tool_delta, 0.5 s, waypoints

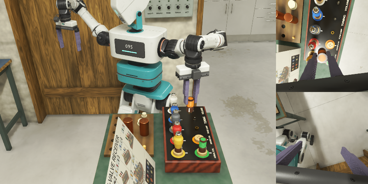R -443 579 1599, 0 100 0, -87 0 49, 128. L 198 630 1011, -1 100 0, 97 1 25, 30. Base. Camera 1724, -2 50 87, 100 5 0

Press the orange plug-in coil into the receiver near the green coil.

R500500500500500500500 L485549572499499365490 B500500500
